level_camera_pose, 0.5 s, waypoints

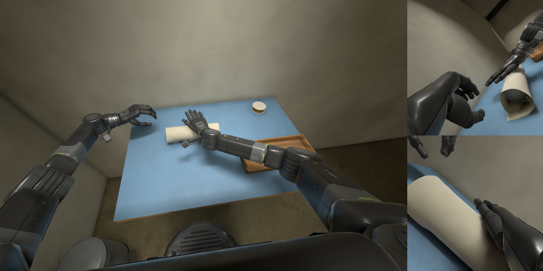R -51 599 517, -17 90 40, -34 -43 84, 31, tips 56 103 75, 27 145 96, 4 153 102, -18 145 98, -40 123 85. L -249 512 508, 63 71 32, -61 71 -35, 31, tips 15 -24 124, 21 -70 125, 4 -70 125, -13 -69 121, -27 -72 109. Base. Head -7 50. Camera 614, 0 78 63, 100 0 0
R487650379483590540466457584031t500500500i500500500m500500500r500500500l500500500 L438628377563571532439571465031t500500500i500500500m500500500r500500500l500500500 B500500500 E500500

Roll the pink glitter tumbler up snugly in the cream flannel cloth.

R486650392483590540466456583031t500500499i500499501l500500499 L438628377563571531438570465031r500500501 E500499
